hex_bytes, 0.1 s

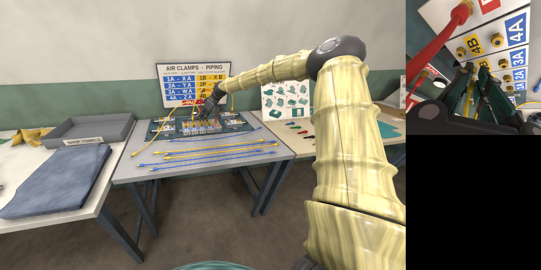R 0 420 839, -45 87 23, -49 -3 -87, 12. Base. Head -18 34. Camera 510, 0 57 82, 100 0 0

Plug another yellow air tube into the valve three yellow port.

80F7F8817800800800FFF800800800800800
